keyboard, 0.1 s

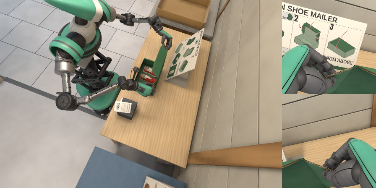R 139 824 442, 51 65 57, 75 -1 -66, 0, tips 15 40 124, 20 52 126, 4 53 125, -13 53 122, -28 49 109. L 254 823 755, 2 65 -76, -100 1 -2, 0, tips 14 -38 124, 22 -51 125, 4 -52 125, -13 -52 122, -28 -50 109. Base. Camera 1840, 7 91 42, 100 -8 0

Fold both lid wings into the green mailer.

R> a2 w4 e3 L> a5 f1 s1 q4
